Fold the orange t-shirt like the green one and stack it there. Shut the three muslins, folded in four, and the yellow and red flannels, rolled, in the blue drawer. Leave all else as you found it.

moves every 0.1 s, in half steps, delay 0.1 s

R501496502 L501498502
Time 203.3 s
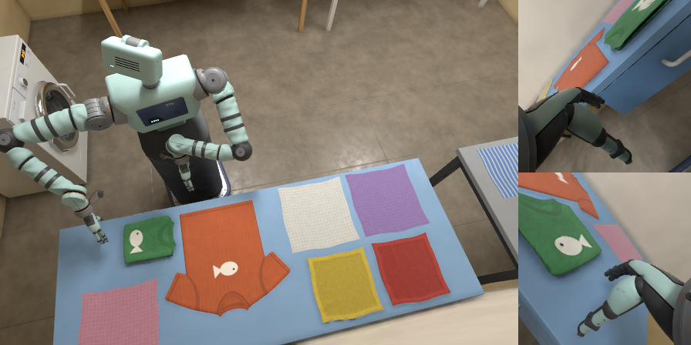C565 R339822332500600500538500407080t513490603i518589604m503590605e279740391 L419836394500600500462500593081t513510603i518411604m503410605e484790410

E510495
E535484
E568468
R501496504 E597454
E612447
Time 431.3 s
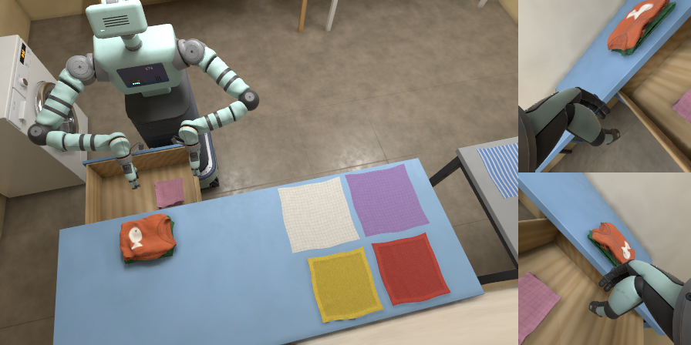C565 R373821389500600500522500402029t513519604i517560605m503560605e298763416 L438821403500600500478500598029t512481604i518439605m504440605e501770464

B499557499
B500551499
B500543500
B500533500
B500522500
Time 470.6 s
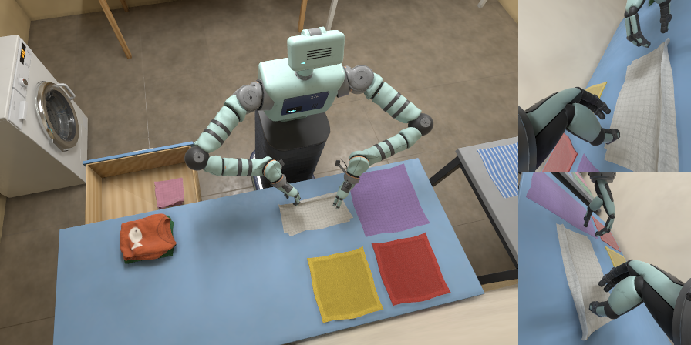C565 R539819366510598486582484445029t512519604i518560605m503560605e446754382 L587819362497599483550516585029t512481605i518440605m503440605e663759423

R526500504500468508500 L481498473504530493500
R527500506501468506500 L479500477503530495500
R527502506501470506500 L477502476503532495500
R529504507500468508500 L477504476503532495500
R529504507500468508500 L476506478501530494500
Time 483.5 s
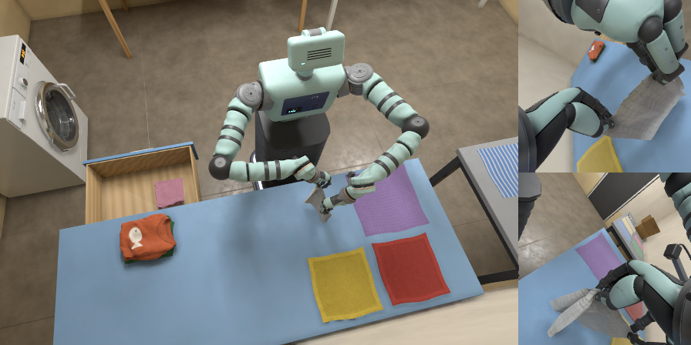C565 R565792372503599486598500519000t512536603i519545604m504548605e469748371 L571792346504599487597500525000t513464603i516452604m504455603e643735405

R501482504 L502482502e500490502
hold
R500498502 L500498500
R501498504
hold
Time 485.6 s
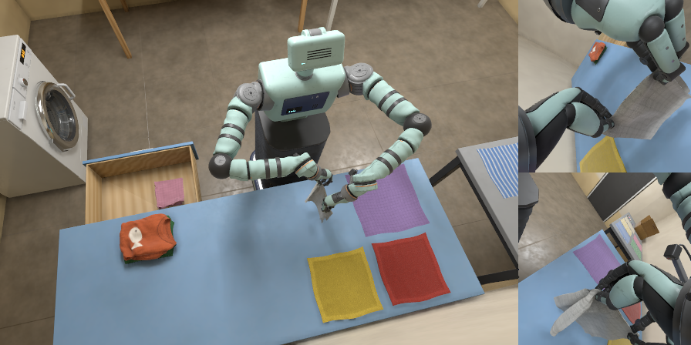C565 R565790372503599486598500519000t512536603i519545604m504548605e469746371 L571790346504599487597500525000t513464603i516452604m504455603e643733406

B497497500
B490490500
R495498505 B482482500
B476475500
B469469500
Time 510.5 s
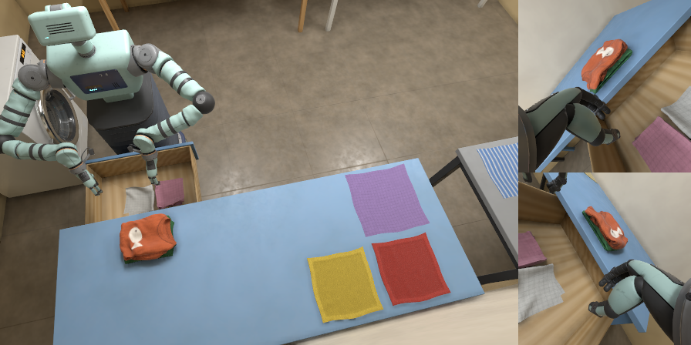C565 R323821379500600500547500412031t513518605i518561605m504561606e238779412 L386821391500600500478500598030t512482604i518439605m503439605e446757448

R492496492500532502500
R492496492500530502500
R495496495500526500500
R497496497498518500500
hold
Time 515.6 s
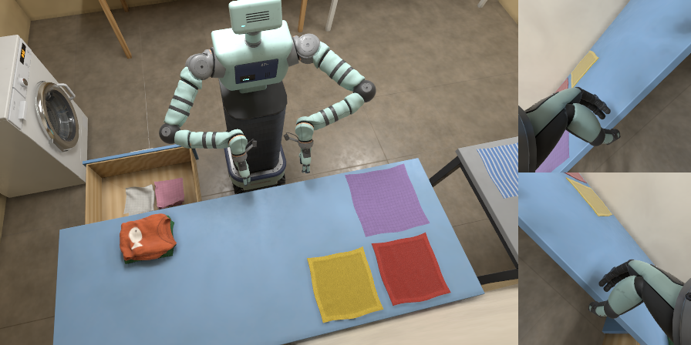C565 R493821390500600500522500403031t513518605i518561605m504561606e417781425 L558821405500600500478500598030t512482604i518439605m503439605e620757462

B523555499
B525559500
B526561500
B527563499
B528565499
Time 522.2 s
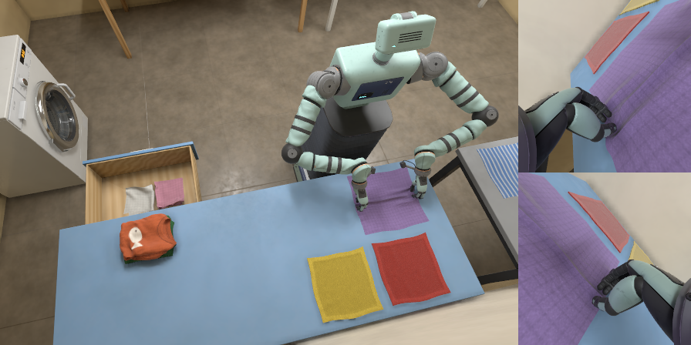C565 R616835366501600499522499402014t513527603i518554605m504554605e537788406 L681835380500600499478501598014t513472604i517446605m503446605e737767439

Rt500505499i500496499m500498500 Lt500498500i500501500m500501500
Rt501515495i499488497m500494498 Lt501490497i500506498m500503499
Rt503525490i499482494m500491497 Lt502484495i499510497m500505498
Rt503525488i499483493m500491497 L500502500t502483493i499511496m500506498
R500502502 Lt503479489i499514494m500508497
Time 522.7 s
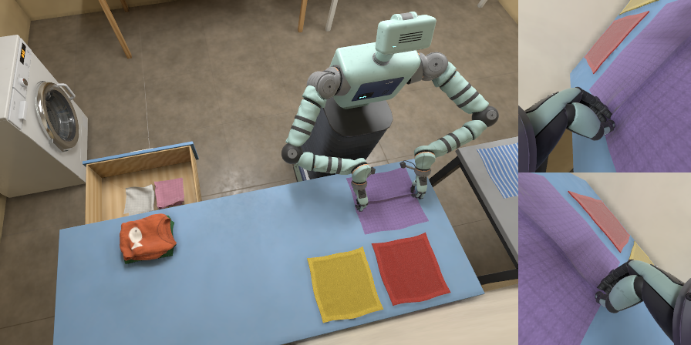C565 R616835366501600499522499402000t513537601i517547603m504548602e537788406 L681835380500600499478501598000t514463601i517452603m503450603e737767439

Rt503520490i500486494m500495498 L500500502t502480489i500514494
R498504502t503518491 Lt503481490m500505498
Rt503515493i500487495m500496499 Lt502483492i500513495m500502500
Rt502510496i498491497m500497500 L500502502t502489495i498510496m500500501
Rt501505499i497495499m500499501 Lt501495498i497507498m500499501
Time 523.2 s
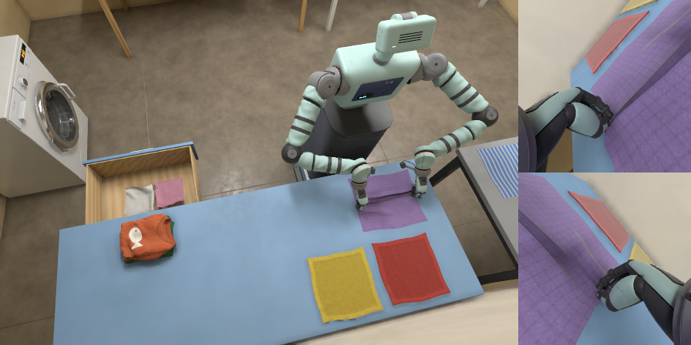C565 R616835366501600499522498402000t512539601i519546603m503546603e537788406 L681835380500600499478501598000t513458600i519452603m503455602e737767439

R500506502t501502500i498497500 Lt501499500i498505499m500498501
Ri499496499 L500504500t502498500m500499501
Rt503507498i499493498m501497500 Lt503491497i499509497m501502500
R498506500t503510496i499491497m501496499 Lt504487494i499512495m501504499
Rt504519490i499485493m501493497 Lt505482490i499516493m501506498
R498506502t505523487i498483491m500492496 Lt505481489i499517492m500507497
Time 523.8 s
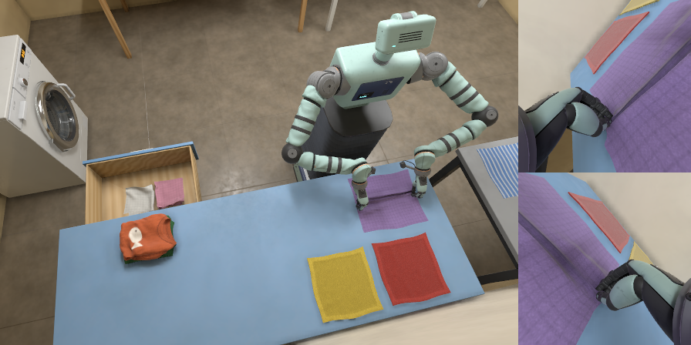C565 R616835366501600498522498402000t511538602i517545604m504546604e537788406 L680835380500600498478502598000t511458600i517453604m504455603e737767439

Ri500482491
Rt506524487i501482491m501492496 L500504502t505480488i498518491
Rm501491496
R498504502 Li498512494m501506498
Rt506524486 Lt504484490
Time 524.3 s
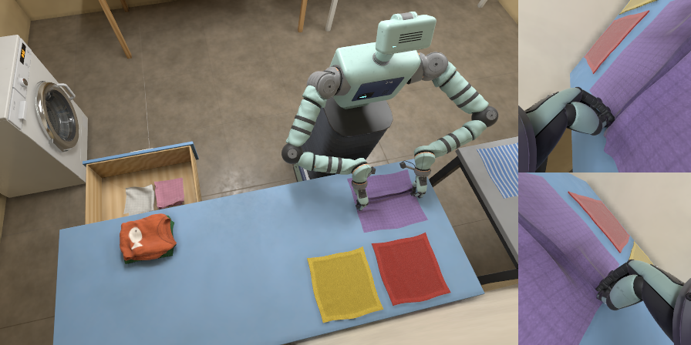C565 R616835366501600499522498402000t511539602i518545604m503546604e537788406 L681835380500600499478501598000t512454599i518459602m503457602e737767439

R500498502500500500500i498482491 L500498500t501508506i499497504m500500503
L500498500
Lt502506504i501498502m500501502
R500498500t506524486m502490495 Lt502502502i501503500m500504501
hold
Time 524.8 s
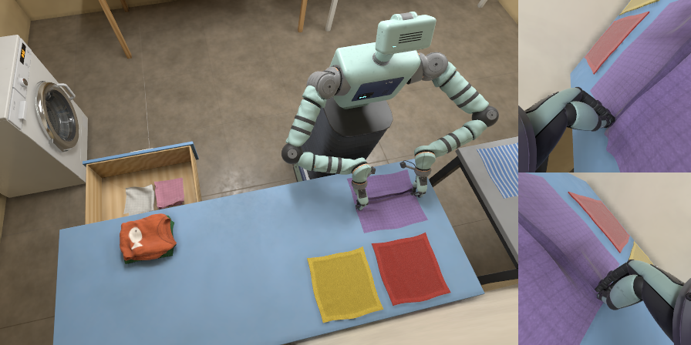C565 R616835366501600499522499402000t511539602i519543604m502546604e537788406 L681834380500600499478501598000t511457603i518458605m503458605e737766439

Lm500504500
Lt502496499i498506498m501504499
R500500502 Lt503481492i497515493m501508496
Lt505471484i496522488m502512494
R500502502 Lt506469481i496523487m501513493
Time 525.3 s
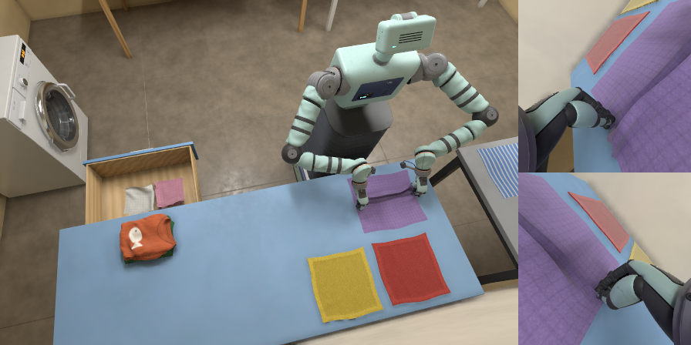C565 R616835366501600499522498402000t511539602i519542604m503546605e537788406 L681834380500600499478501598000t512457603i518459605m503461605e737766439

hold
R500504502
Lt506473483
hold
hold
Lm501510494
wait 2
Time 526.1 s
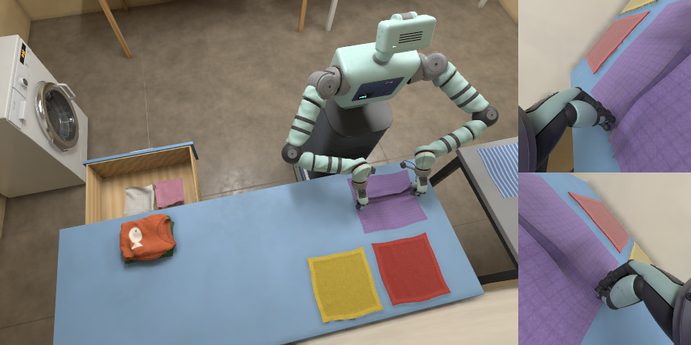C565 R616835366500600498522498402000t511539602i519542604m503546604e537788406 L681835380500600499478501598000t511452602i518461604m504468602e737767439

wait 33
L500500502
L500490502
L500478502t506477485i496519489m501505497
L498466502t505485491i497513493m500500499
L496464501t503498499i499505498m500496502
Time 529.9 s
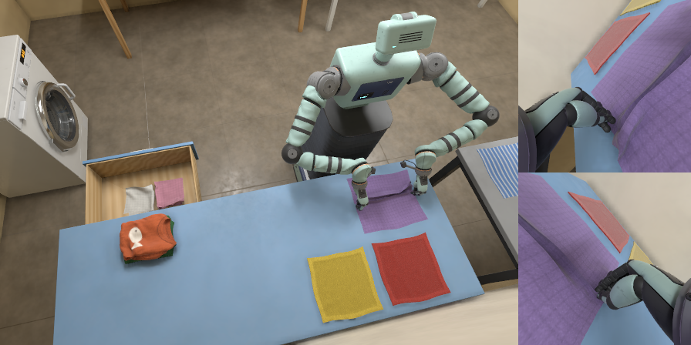C565 R616835366500600498522498402000t511539602i519542604m503546604e537788406 L681832380500600499478501598000t511451601i518461604m504468602e738765439

L496472499t502514503i500495501m499488503
L496484499t502517504i500488500m499485503
L498492502t500526504i501486499m498478504
Lt500531505i501482500m499471505
Lt499532506i502481502m498473506
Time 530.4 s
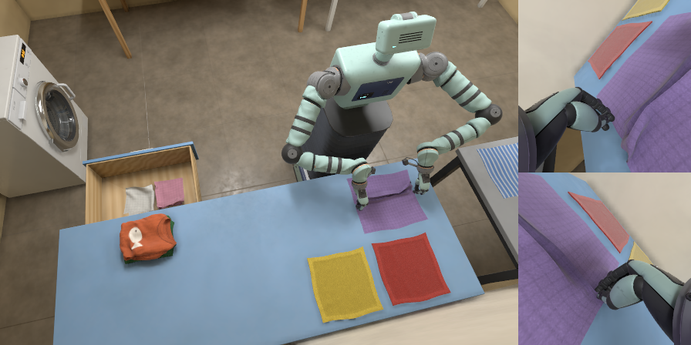C565 R616835366500600498522498402000t511539602i519542604m503546604e537788406 L680827380500600499478501598000t512454600i519456602m504462599e738763439

Lt498530505i502483502
Li499492500m500493500
Lt500504499i498497500m501498500
L500500500
Lt501500500
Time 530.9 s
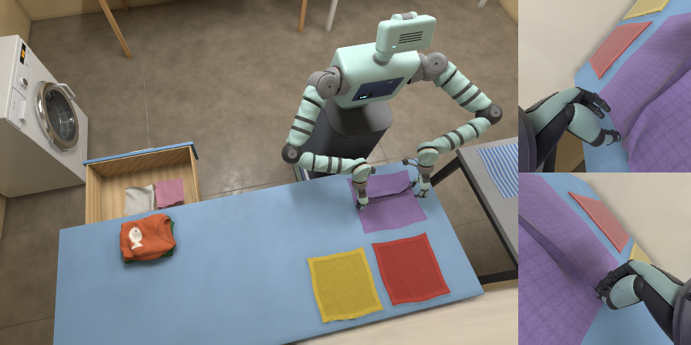C565 R616835366500600498522498402000t511539602i519542604m503546604e537788406 L680827380500600499478501598035t511485605i519436605m503437605e738763439

hold
Lt501499500i499501501
hold
hold
L496498520t501499500i500501500m500501501
L492498537t501492499i500505499m500502500
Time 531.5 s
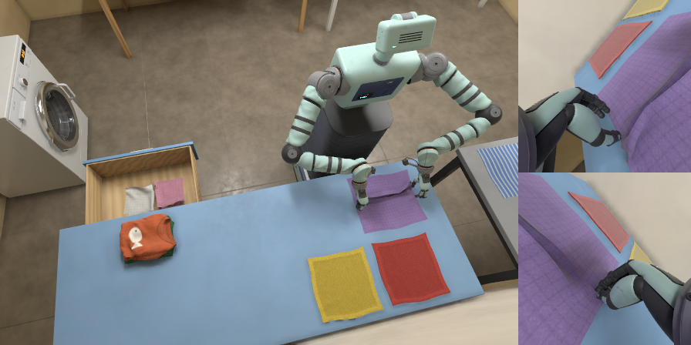C565 R616835366500600498522498402000t511539602i519542604m503546604e537788406 L680827381500600499478501598034t512484605i518437606m503437605e738763439

L491498543t500497500i500504500
L491498543t500495500i500505500m500505500
L491498543i500503500m500505500
L490500545t500496500i500504500m500505500e505502505
L491508541t500497499i500504499m500501499
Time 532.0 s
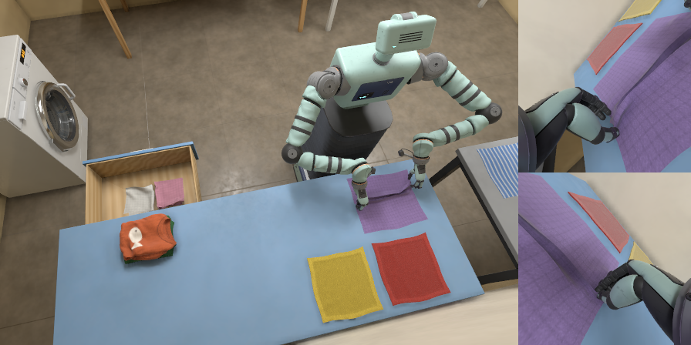C565 R616835366500600498522498402000t511539602i519542604m503546604e537788406 L677828393500600498478502598022t513478605i518443605m503443605e740764442

L492518537t501486496i500510497m500504498
L493528525t500497499i500503499m500501500
L497534514t501490497i500506498m500504499
L499522506t499506502i500495502m500500501
Lt500499500i500500501
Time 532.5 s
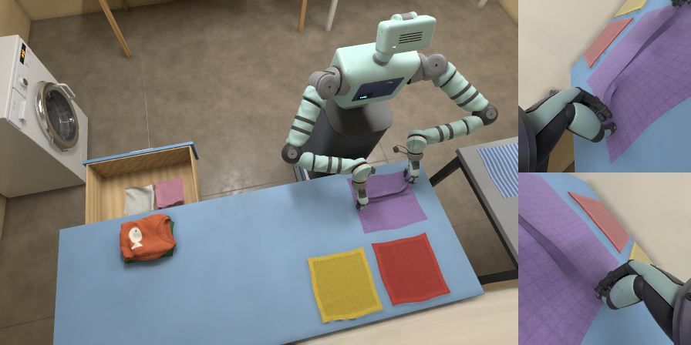C565 R616835366500600498522498402000t511539602i519542604m503546604e537788406 L676835399500600499478501598008t513469602i518450604m503446604e739770443

Lt499507502i500495502
Lt500506501i500496501m500499501
Lt500505501i500495501
Lt500504501i500495501
Li500495501m500499501
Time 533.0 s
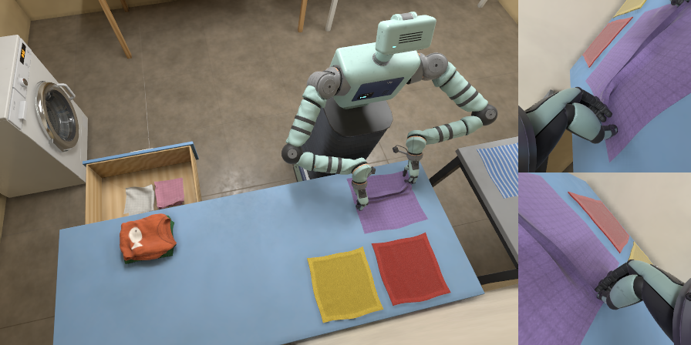C565 R616835366500600498522498402000t511539602i519542604m503546604e537788406 L676834399500600499478501598016t513475604i518446605m503446605e739770443

Lt500503501
Lt500503501
Lt500503501
L500500502t500504501m501498501
L499500506
L497500512
L497500516i500499500
L496500518i500502499
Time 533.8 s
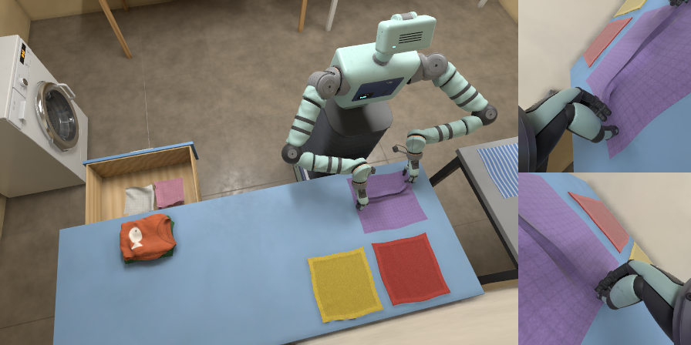C565 R616835366500600498522498402000t511539602i519542604m503546604e537788406 L676834400500600499478501598020t513476605i518443606m504445606e740770444

L496500520m499499500
L495502522
L495502523i500501500
L495502523
L495502522
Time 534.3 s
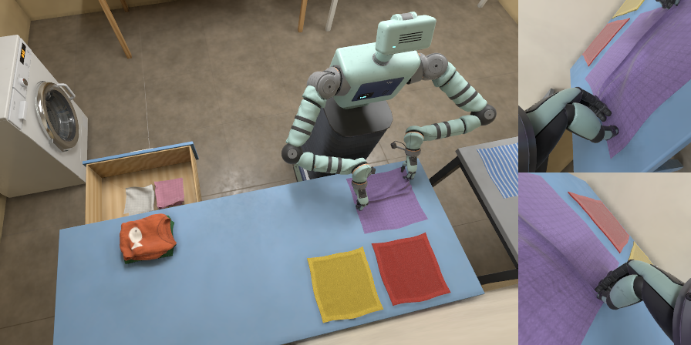C565 R616835366500600498522498402000t511539602i519542604m503546604e537788406 L674834406500600499478501598019t513476605i518445605m503445605e740772445

L496502520
L494502517m500500499
L497502514t500504501m500500499
L498502510m500501500
hold
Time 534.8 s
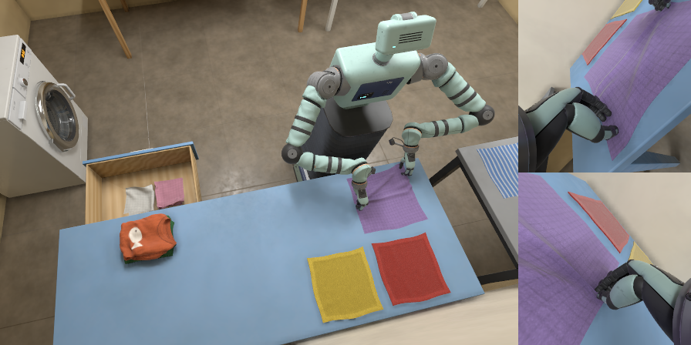C565 R616835366500600498522498402000t511539602i519542604m503546604e537788406 L673834409500600499478501598018t513475605i518445605m503445605e740774446

hold
hold
L501484496t499507500i500499500m500498500
L503468488t499508500i500498500m500497500
L506468473t500504499i500497500m500496500
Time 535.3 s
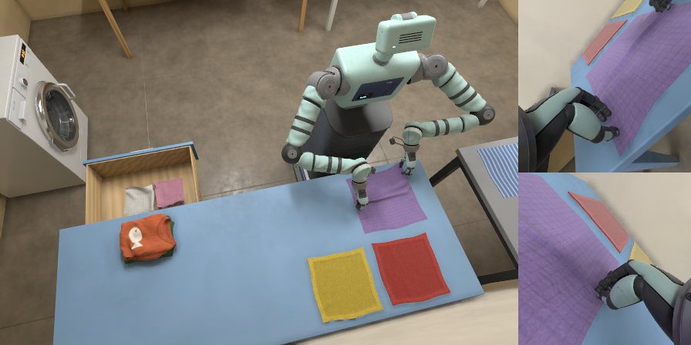C565 R616835366500600498522498402000t511539602i519542604m503546604e537788406 L674831408500600499478501598024t512481605i518444605m503444605e740772446

L508480461t500500499i500497500
L510486455t500499500i500497500m500497500
L512490453t500501500i500497500m500497500e498478489
L512494453t500501500m500498500e496480489
L510496455i500498500m500498500
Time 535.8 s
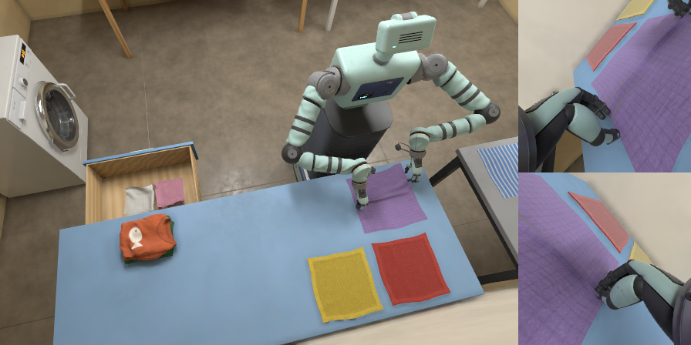C565 R616835366500600498522498402000t511539602i519542604m503546604e537788406 L677828396500600499478501598030t512482604i518440605m503439605e740766443

L508498455m500499500
L508500455t500501500i500499500
L508502455
L507504459
L504502474
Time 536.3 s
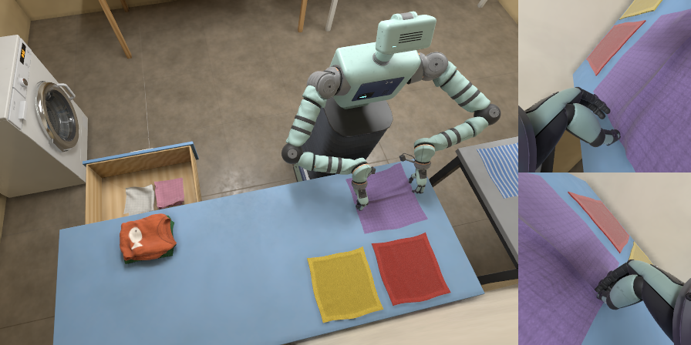C565 R616835366500600498522498402000t511539602i519542604m503546604e537788406 L679829383500600499478501598031t512483604i518439605m503439605e738765440

hold
hold
hold
L497500505t501501500i500499500m500499500
L492504509
L490512508
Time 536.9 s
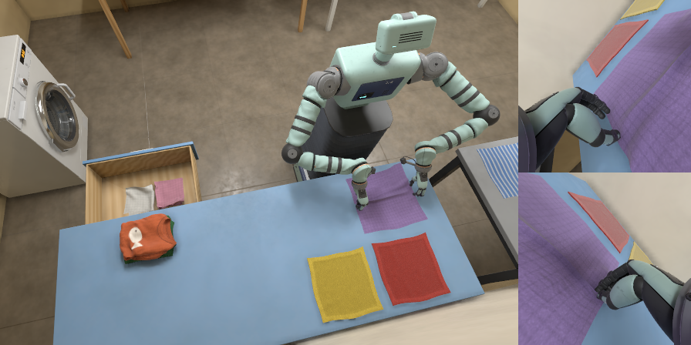C565 R616835366500600498522498402000t511539602i519542604m503546604e537788406 L679830383500600499478501598032t513483604i518438605m503438605e737766440

L492520507t500501500
L495520505
L499514504
L500506502
L500500500
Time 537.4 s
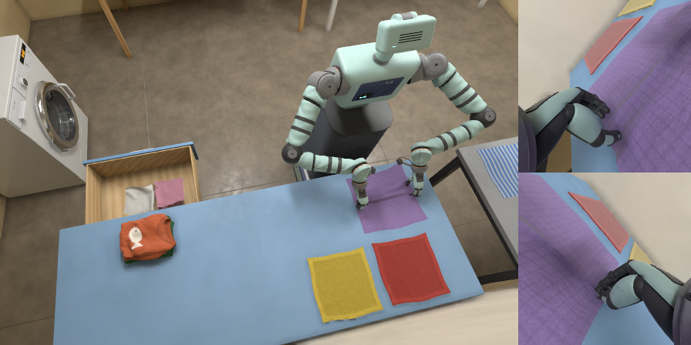C565 R616835366500600498522498402000t511539602i519542604m503546604e537788406 L677834384500600499478501598034t513484604i518438605m503438605e736769440

hold
hold
hold
L500500502m500499500
L500502502
Lt500499501
L500502500
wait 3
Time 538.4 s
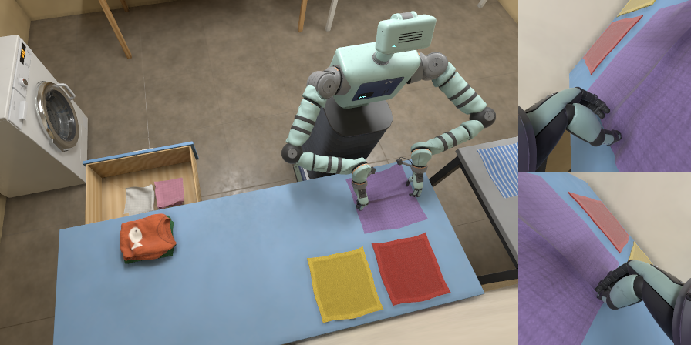C565 R616835366500600498522498402000t511539602i519542604m503546604e537788406 L677834384500600499478501598034t513484605i518438605m503437605e736769440

Lt500497499
Lt501490498i500505499m500502499
L500502502t501484496i500509498m500505499
Lt502481496i500511498m500506499
Lt501486496i500508498m500505499
Lt501491498i500506499m500505500
L500500502t500495498i500505499m500504499
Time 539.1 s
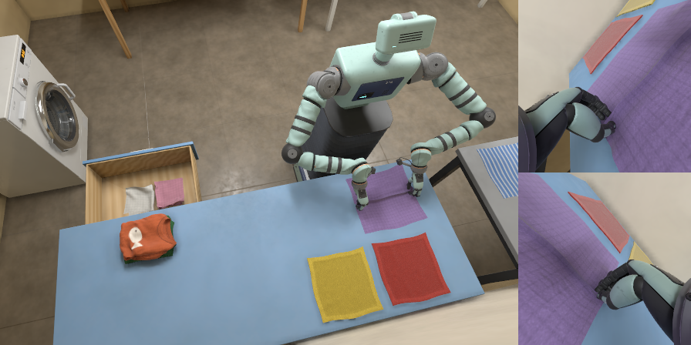C565 R616835366500600498522498402000t511539602i519542604m503546604e537788406 L677835384500600499478501598007t514465601i518449603m503443604e736770440

Lt500498500i500503500m500503500
L500500500t499502502i500500501
L500500500t499504502i500498501m500500501
Lt499505502i500497501
L500502502t499504502
Lt499504502i500497502
Lt500505502m500499502
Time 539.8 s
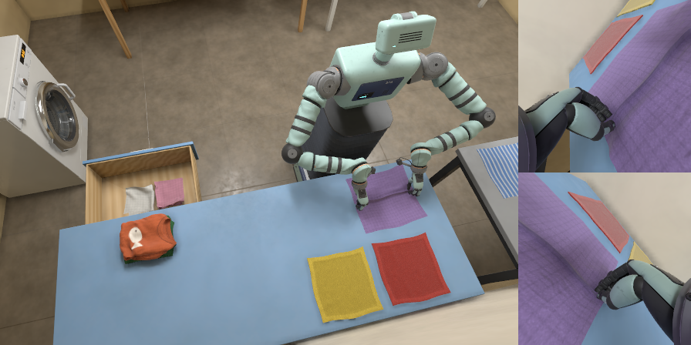C565 R616835366500600498522498402000t511539602i519542604m503546604e537788406 L677835384500600498478502598006t513467603i518450604m503447604e736770440

Li500497501m500499501
Lt500506501
L500502502t499504501i500497501m500500501
Lt500498500i500502500
Lt501490497i500507498m500503499
Lt501486495i500510497m500504499
Lt501488495
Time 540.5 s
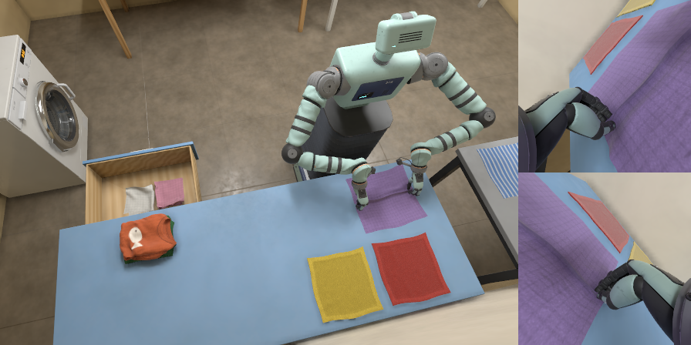C565 R616835366500600498522498402000t511539602i519542604m503546604e537788406 L677835384500600499478501598001t514464602i518452604m503449604e736770440

Lm500503499
L500502502t501490496
hold
Li499507498m500502500
L500504502
Lt501490496
Lt501489496i499508497
hold
L502502502m500502499
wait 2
Li500509497
L500502500
R500496502 L502496500t501489495
R500488502 L502488500
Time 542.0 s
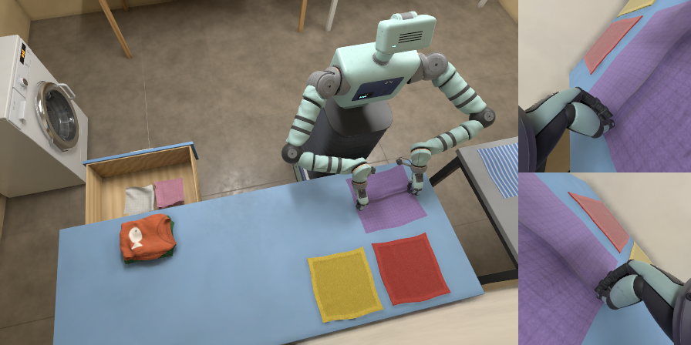C565 R616835366500600499522499402000t511539602i519542604m503546605e537788406 L677835384500600499478501598000t513464603i517452604m503451604e736770440

R500476500 L502474498t501488495
R500464502 L502464498
R497454505 L500454500m501503499
R497448505 L500448502
R497446503 L502446500
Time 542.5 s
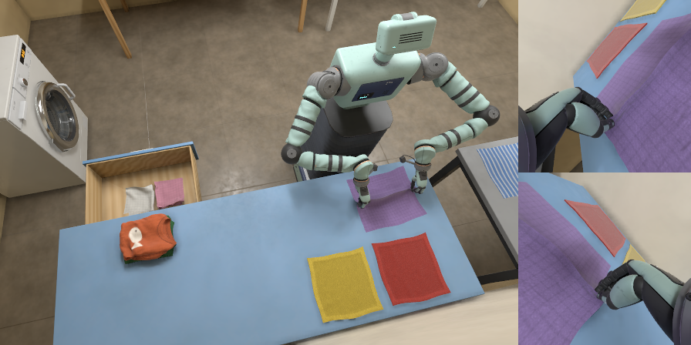C565 R615825366501600498522498402000t511539602i519542604m503546605e536784404 L678825383500600499478501598000t513464603i517452605m504452603e738764440

R497448503 L500448502
R497446505 L500446502
R494446509 L499446504498500500500
R494448511 L496448507
R493450515498500500500 L496448511
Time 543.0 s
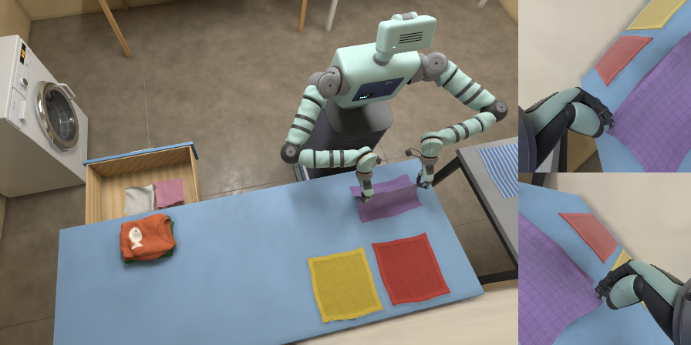C565 R614811368501600499522498402000t511539602i519542604m503546605e535777401 L678811384500600498478502598000t513464603i517452605m504452604e740756439

R490448516 L493450513498498498500e501466494
R490450518 L493450515e499464494
R490452520498500500500 L492450517498500500500e500466498
R489452522 L492452519
R490458520498500502500 L492458517498500500500
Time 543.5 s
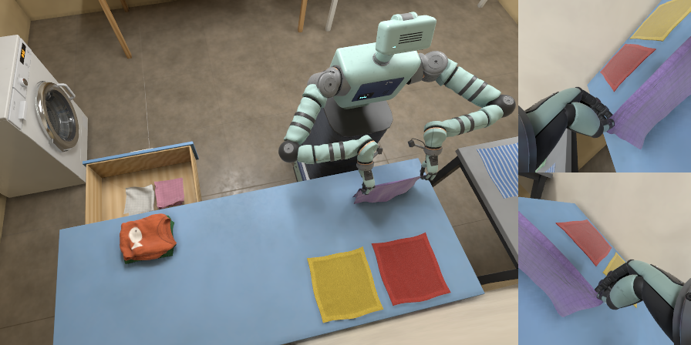C565 R612798373501600496522496402000t511539602i519542604m503546605e532769400 L676798387501600496478504597000t514464603i517452605m504452604e740746439

R490466518 L493466515
R493474513 L493476513
R496482509500500500500 L496482509
R497490505 L499490506
hold
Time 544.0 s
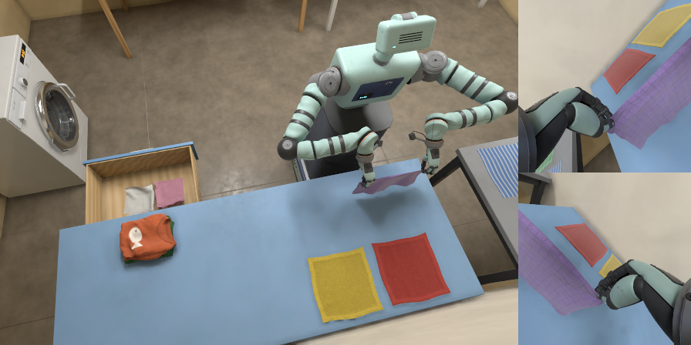C565 R610792375501600495522495403000t511539602i519542604m503546605e531765399 L674792390501600495478505597000t514464603i517452605m504452604e740742438

R499496504
hold
R500498502
hold
hold
